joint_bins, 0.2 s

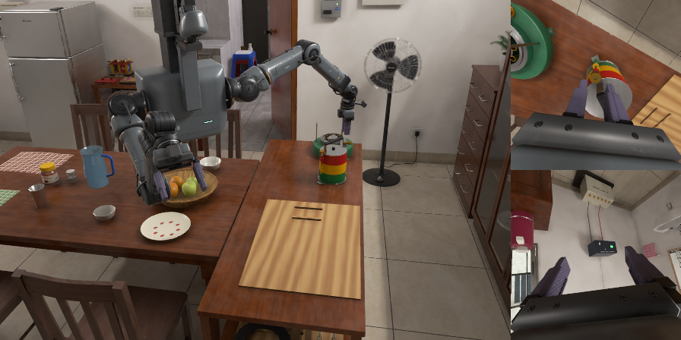R joints 49 -3 2 103 -16 -101 13, 674 -224 567, 78 0 -62, 0 100 0, 94. L joints 17 113 -111 68 3 45 -29, -47 843 250, 0 0 -100, 92 -39 0, 30. Torso joints 510. Base. Camera 1670 -490 1144, -80 38 -46, 44 90 -3

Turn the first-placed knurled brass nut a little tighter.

128 128 128 128 128 128 128 255 125 140 137 148 118 119 142 81 128 128 128 128
